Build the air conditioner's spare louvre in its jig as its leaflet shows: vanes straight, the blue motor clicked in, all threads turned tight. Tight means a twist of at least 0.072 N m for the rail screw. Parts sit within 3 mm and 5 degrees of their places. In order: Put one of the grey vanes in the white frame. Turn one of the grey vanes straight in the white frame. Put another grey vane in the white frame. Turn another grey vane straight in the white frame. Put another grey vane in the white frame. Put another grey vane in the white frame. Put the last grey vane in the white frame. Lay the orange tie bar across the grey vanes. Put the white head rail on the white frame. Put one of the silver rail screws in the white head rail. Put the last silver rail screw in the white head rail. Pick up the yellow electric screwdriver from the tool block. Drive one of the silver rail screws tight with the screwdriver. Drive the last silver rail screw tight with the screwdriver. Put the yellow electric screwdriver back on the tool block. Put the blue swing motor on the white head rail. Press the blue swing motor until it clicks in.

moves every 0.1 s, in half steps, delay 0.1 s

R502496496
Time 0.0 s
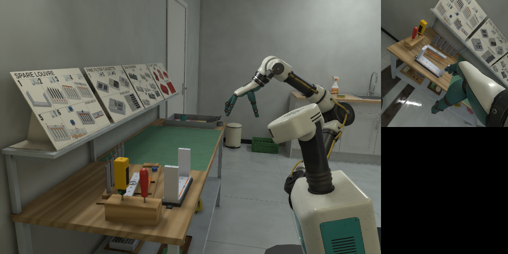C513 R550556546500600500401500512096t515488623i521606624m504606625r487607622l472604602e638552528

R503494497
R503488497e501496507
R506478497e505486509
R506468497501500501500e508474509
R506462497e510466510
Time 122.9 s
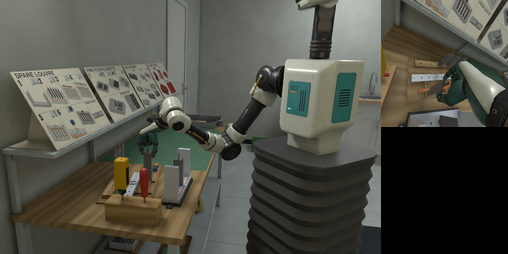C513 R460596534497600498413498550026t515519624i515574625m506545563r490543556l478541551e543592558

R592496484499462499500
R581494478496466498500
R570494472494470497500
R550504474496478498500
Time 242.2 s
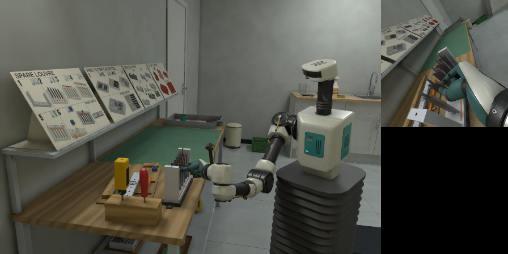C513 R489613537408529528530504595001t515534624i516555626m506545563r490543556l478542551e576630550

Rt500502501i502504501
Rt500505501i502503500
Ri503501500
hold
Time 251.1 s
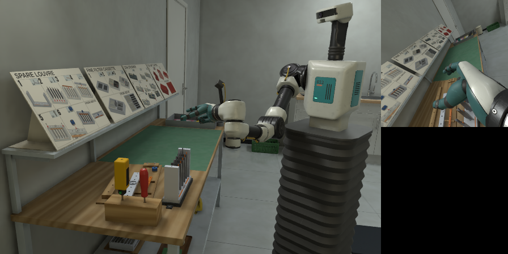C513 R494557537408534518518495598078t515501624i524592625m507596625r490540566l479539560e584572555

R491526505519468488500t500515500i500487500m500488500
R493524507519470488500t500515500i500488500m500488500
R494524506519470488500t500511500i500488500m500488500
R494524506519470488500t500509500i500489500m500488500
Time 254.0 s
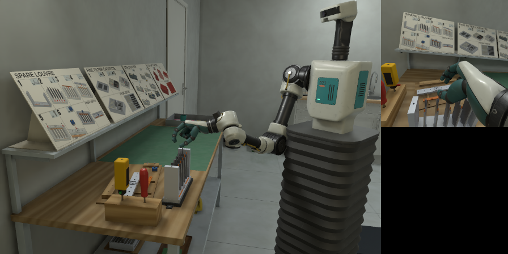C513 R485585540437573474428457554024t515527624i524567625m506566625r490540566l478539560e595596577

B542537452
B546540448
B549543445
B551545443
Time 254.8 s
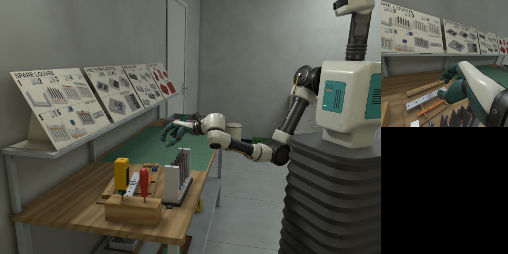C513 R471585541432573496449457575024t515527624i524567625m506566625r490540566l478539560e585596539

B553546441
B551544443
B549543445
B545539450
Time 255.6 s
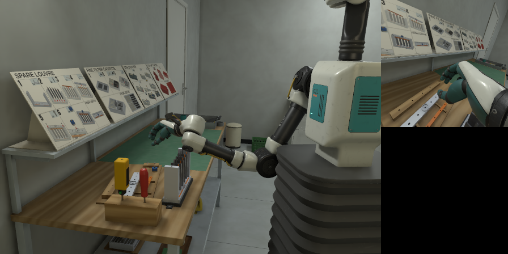C513 R458586547434573517474457586024t515527624i524567625m506566625r490540566l478539560e568596512

B521519476
B516514482
B510509489
hold
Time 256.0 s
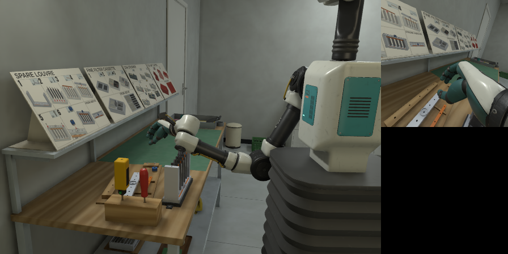C513 R456586549435573521479457588024t515527624i524567625m506566625r490540566l478539560e564596508

hold
hold
hold
hold
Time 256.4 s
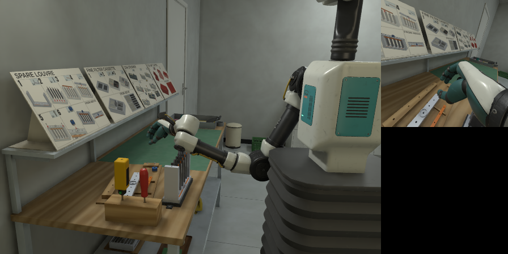C513 R456586550435573521480457588024t515527624i524567625m506566625r490540566l478539560e564596507

hold
hold
hold
hold
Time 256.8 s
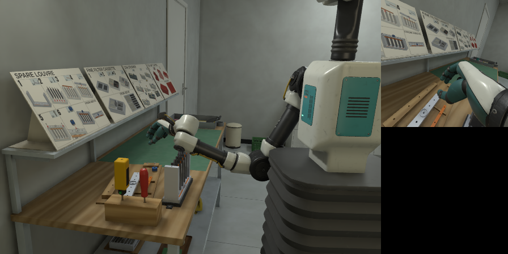C513 R455586549435573521480457588024t515527624i524567625m506566625r490540566l478539560e563596507

R499508501502488490500
R496520504503476480500
R493526507505468476500
R491528505506468475500
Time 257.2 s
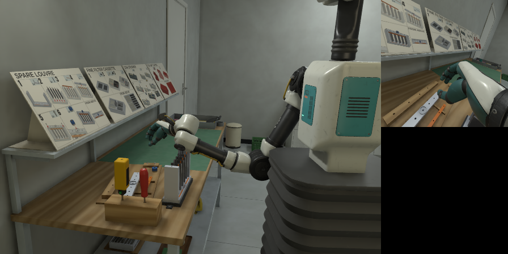C513 R455588550439577517471458586024t515527624i524567625m506566625r490540566l478539560e564596509

R491528505506468475500
R493526504505468476500
R493526504505468476500
R494526506505468476500
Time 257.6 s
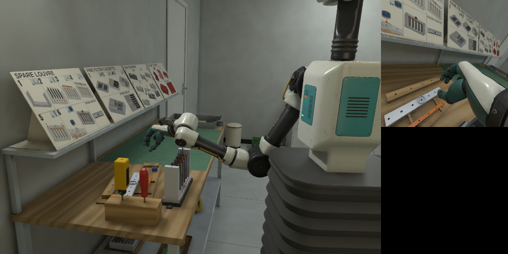C513 R453595551451587507445462575024t515527624i524567625m506566625r490540566l478539560e563595516

R494528506506470478500
R496528504506468478500
R496528504505468476500
R496526504505468476500
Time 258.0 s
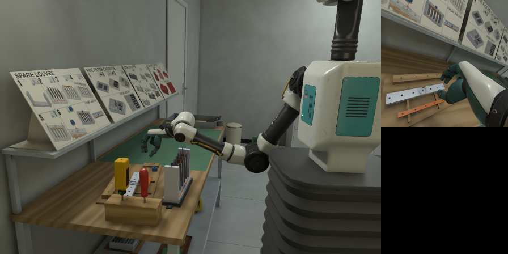C513 R452602552465594501425471559024t515527624i524567625m506566625r490540566l478539560e562593523

R496526504503468477500
R496526504503468477500
R497528506505468476500
R497528506506468478500
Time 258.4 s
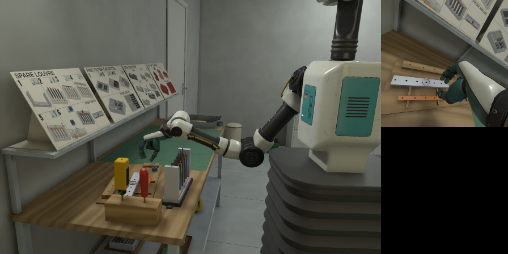C513 R452608553481598498409483539024t515527624i524567625m506566625r490540566l478539560e558589528

R498526504505468479500
R500524503503468480500
R501522504502472482500
R501520504502476484500
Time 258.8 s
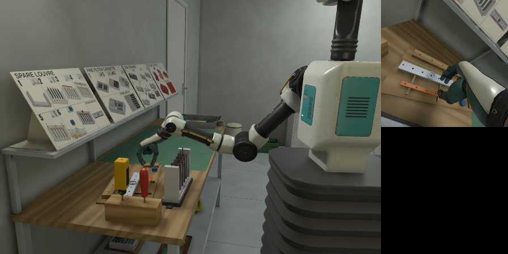C513 R452615555499600498401499514024t515527624i524567625m506566625r490540566l478539560e551583532

R501518501502482487500
R501518499503488492500
R501516499
R501512499500498500500
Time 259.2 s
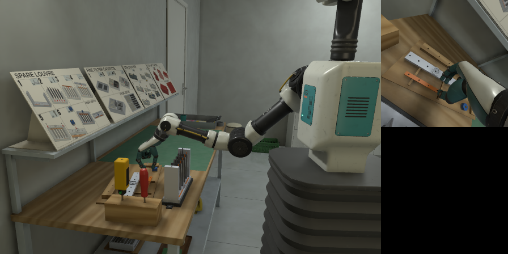C513 R452620555507600500400507503024t515527624i524567625m506566625r490540566l478539560e548581531

hold
R504500499
R503498497
hold
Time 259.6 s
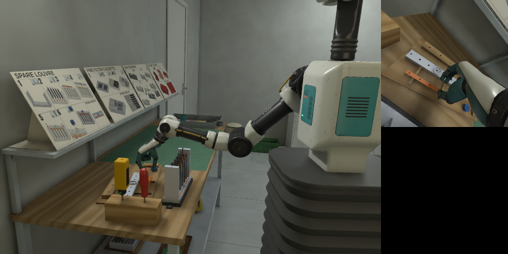C513 R452622556507600500400507502024t515527624i524567625m506566625r490540566l478539560e548581532

hold
hold
hold
R501520499
R501542499500502500500
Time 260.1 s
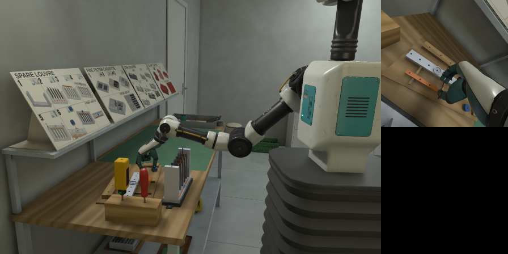C513 R452623556507600500400507503024t515527624i524567625m506566625r490540566l478539560e548581531

R501554499
R500548500
R500540500
R501530499
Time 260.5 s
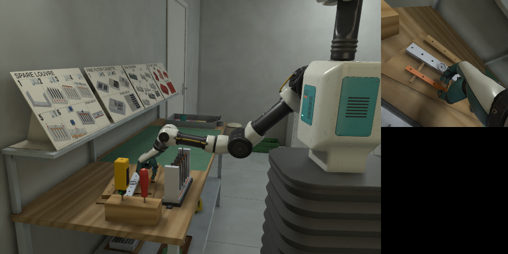C513 R451633556507600499400507503024t515527624i524567625m506566625r490540566l478539560e548582530

R503520497
R503514497
hold
R501500499
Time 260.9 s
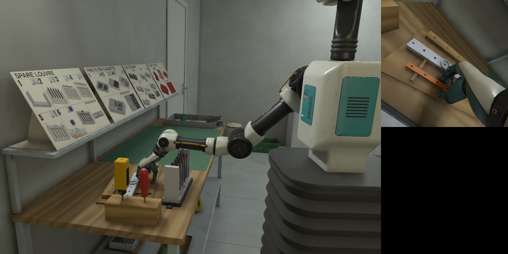C513 R452638556507600500400507503024t515527624i524567625m506566625r490540566l478539560e547582529

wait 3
Rt500504500i500495500m500496500
hold
Rt500504500i500495500m500496500
Rt500504500i500495500m500496500
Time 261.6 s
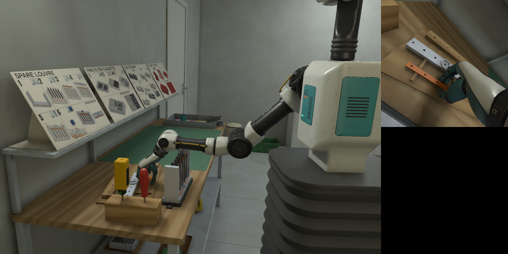C513 R451638556507600500400507503018t515530624i524563625m506563625r490540566l478539560e547582529

Ri500495500m500496500
Rt500503500i500495500m500496500
Rt500499500m500495500
Rt500501500i500499500m499500500
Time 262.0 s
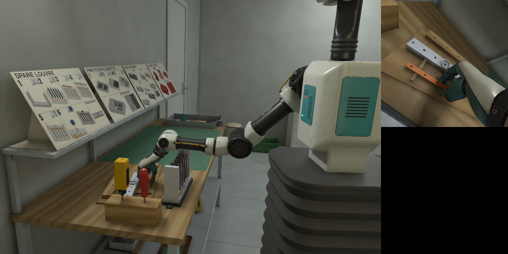C513 R451638556507600500400507503011t515532624i524558626m506559625r490540566l478539560e547582529

Rt500506498i499498499m500499499r500500499l501500499
Rt501511497i499497498m500498498r500500497l501500497
Rt501513496i499495498m500496498
Rt501511497i499494498r500500497
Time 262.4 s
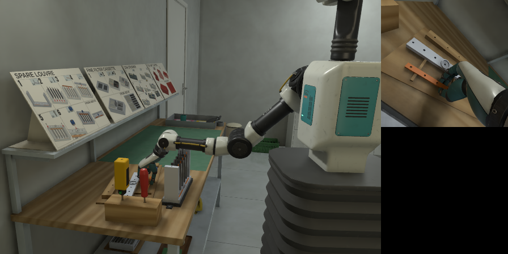C513 R451638556507600500400507503010t515533624i524558625m506558625r490540565l479539559e547582529

Rm499495498r500500497l501500498
Rl501500498
Rr500500497l500500498
Rm500495498r500500497l500500498
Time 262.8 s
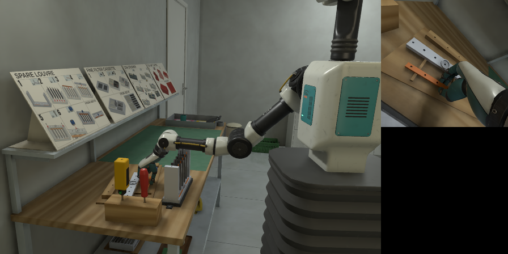C513 R451638556507600500400507503009t515534624i524558625m506558625r490540561l479539555e547582529

hold
Rt501510497r500501498l501500501
hold
hold
Rl501499501
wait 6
R503480497
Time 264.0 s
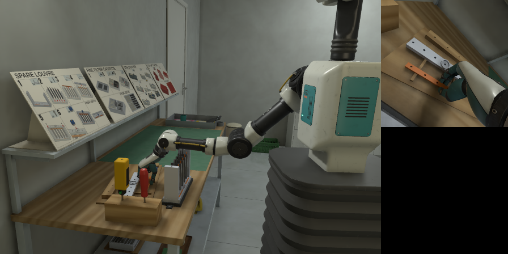C513 R451638556507600500400507503009t515534624i524557625m506558625r491541558l480538555e547582529

R506460497
R516434499500502500500
R530418499500504500500
R547408500499506501500
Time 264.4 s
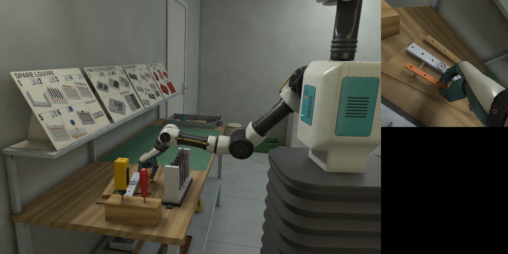C513 R454627556507600500400507505009t515534624i524557625m506558625r491541558l480538555e551584531

R559406499499508501500
R564404497499508501500
R565406496499508501500
R567408495499506501500
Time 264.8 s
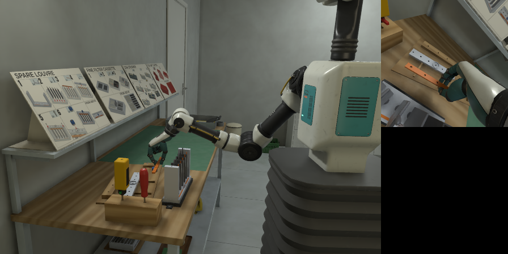C513 R466609556504600499401504510009t515534624i524557625m506558625r491541558l480538555e561587539

R568410493499506501500
R571418490497506500500
R575432486499508499500
R574458485500506497500
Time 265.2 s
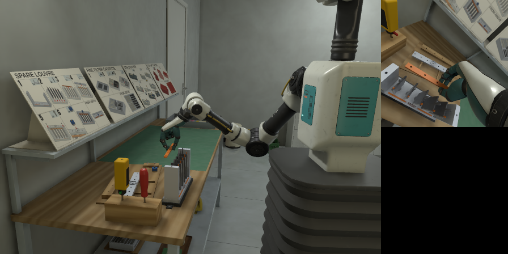C513 R478594554503600498401503514009t515534624i524557625m506558625r491541558l480538555e568586548

R565482485500506497500
R547506488
R527520491
R511520495
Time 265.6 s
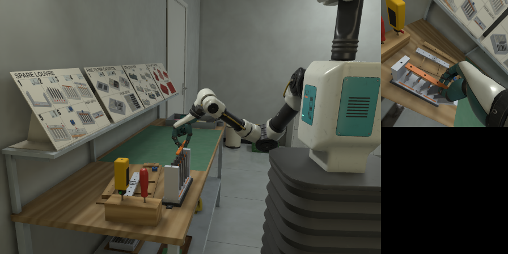C513 R490593552504600498402504518009t515534624i524557625m506558625r491541558l480538555e581583557

R502514496499500499500
hold
hold
hold
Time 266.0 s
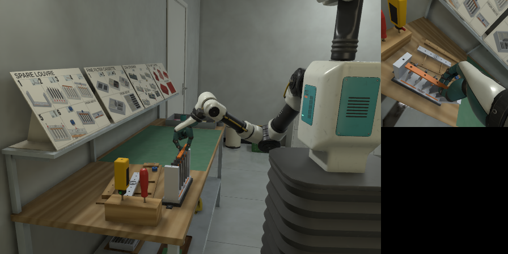C513 R491595552505600497402505518009t515534624i524557625m506558625r491541558l480538555e582584557

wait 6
R497498497
hold
hold
hold
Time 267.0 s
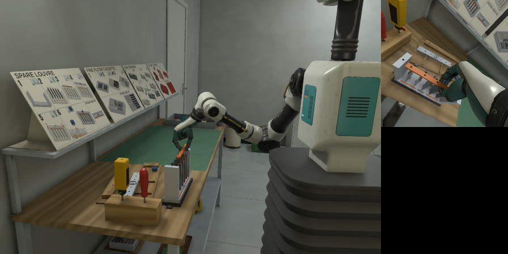C513 R490595552505600497402505518009t515534624i524557625m506558625r491541558l480538555e582584556

R501514499500502500500
R500530500499504499500
R500534500
R499526499
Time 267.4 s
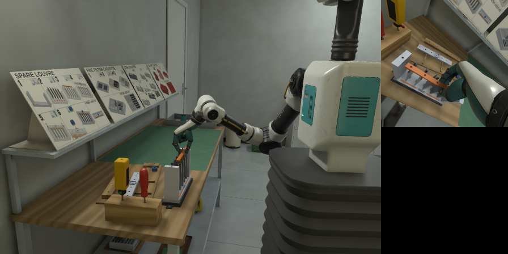C513 R490599552505600497402506519009t515534624i524557625m506558625r491541558l480538555e583585555

R500514497
hold
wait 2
R500500497
R500502497
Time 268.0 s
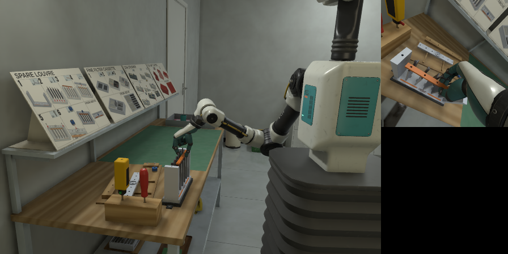C513 R490602552505600497402506519009t515534624i524557625m506558625r491541558l480538555e584587553

R500504497
R500504497
R500504497
hold
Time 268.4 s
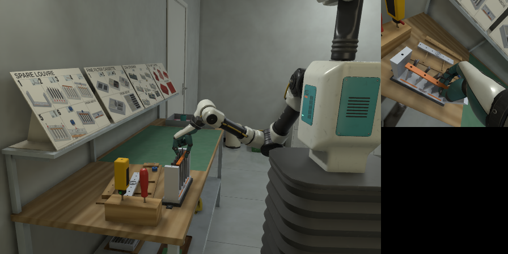C513 R490604552505600497402506519009t515534624i524557625m506558625r491541558l480538555e584587553

hold
hold
R500502497
R500508497
hold
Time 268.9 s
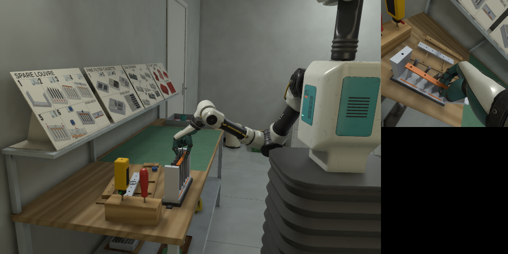C513 R490605552505600497402506519009t515534624i524557625m506558625r491541558l480538555e585588552

hold
hold
Rt500505499i499497499m500498499l500500501
Rt500499500i500499500m500499500l500500501
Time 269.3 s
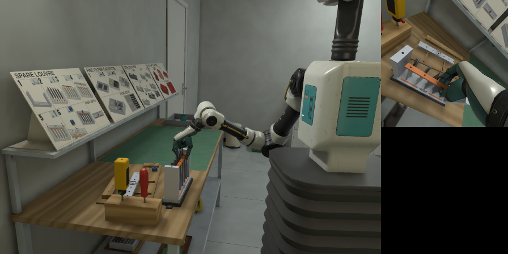C513 R490605552505600497402506519009t515534624i524557625m506558625r491541558l480538555e585588552

Rt500498500i500502500m500502500l501500500
R500500497t500496500i500505500m500505500l501500500
hold
Rt500498500i500505500m500504500r500500501
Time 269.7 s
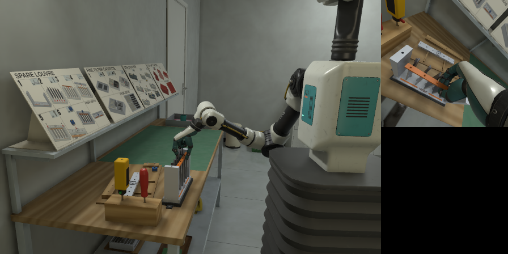C513 R490606552505600497402506519015t515530624i524560625m506561625r491541558l480538556e585588552

Rm500503500r500499504l500500501
Ri500502500l500500502
Rr500499503
Rr500500502l500500502
